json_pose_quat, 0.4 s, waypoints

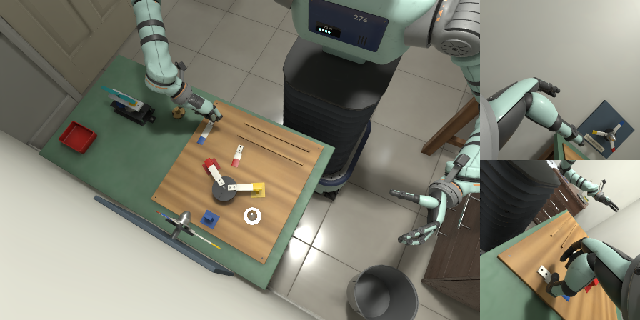R 396 -275 39, 0 1 -100, -4 100 1, 16, tips 14 19 90, 14 59 91, 5 36 62. L 474 283 178, 48 -87 11, -86 -49 -12, 81, tips 13 10 103, 18 -89 104, 3 -89 105. Base. Camera 722 124 867, -27 -27 -92, -48 87 -11
{"right": {"position": [0.396, -0.275, 0.039], "rotation": [0.001, 0.021, -1.000, -0.003], "gripper": 0.016, "thumb": [0.014, 0.019, 0.090], "index": [0.014, 0.059, 0.091], "middle": [0.005, 0.036, 0.062]}, "left": {"position": [0.474, 0.283, 0.178], "rotation": [0.340, 0.551, -0.373, 0.665], "gripper": 0.081, "thumb": [0.013, 0.010, 0.103], "index": [0.018, -0.089, 0.104], "middle": [0.003, -0.089, 0.105]}, "base": [0.000, 0.000, 0.000]}

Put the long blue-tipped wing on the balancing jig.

{"right": {"position": [0.395, -0.275, -0.004], "rotation": [-0.002, 0.021, -1.000, 0.000], "gripper": 0.017, "index": [0.014, 0.060, 0.091]}}
